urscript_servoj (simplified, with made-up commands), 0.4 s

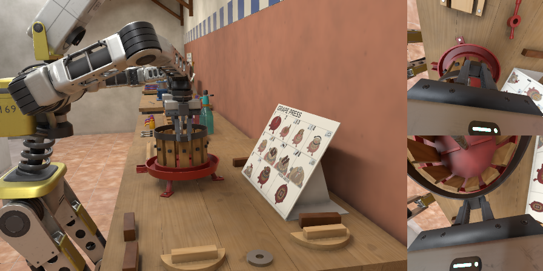R joints 114 16 -114 94 -68 74 160, 431 -34 195, -1 -1 -100, 100 0 -1, 24. L joints 89 47 -83 107 -88 95 -30, 429 189 194, 0 -1 -100, 100 1 0, 24. Torso joints 399. Base. Camera 349 -1135 445, 13 97 -22, 99 -14 -3
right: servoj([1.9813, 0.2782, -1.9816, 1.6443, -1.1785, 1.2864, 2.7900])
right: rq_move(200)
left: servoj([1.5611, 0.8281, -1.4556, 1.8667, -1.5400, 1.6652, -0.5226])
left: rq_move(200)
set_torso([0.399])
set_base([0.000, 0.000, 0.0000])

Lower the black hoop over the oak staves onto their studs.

right: servoj([1.9385, 0.2737, -2.0108, 1.6586, -1.2255, 1.2315, 2.8099])
right: rq_move(223)
left: servoj([1.5088, 0.8300, -1.4806, 1.8701, -1.5896, 1.6158, -0.5166])
left: rq_move(255)
set_base([0.000, 0.000, -0.0001])
